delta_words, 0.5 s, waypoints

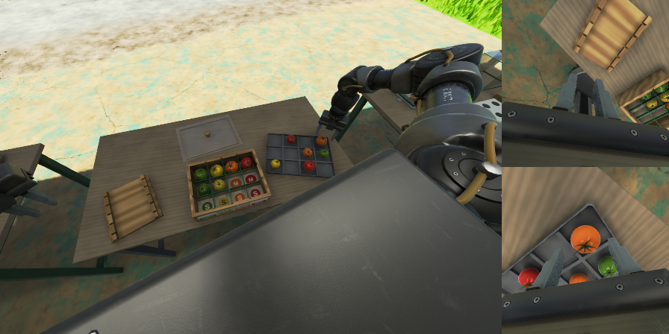R 371 638 563, 0 100 0, 88 0 -48, 68. L -518 407 125, 0 100 0, 63 0 78, 26. Base. Head -28 60. Camera 715, 0 86 51, 100 0 0

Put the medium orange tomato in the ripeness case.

R down 35 tipaway 0 L right 0 B500500500
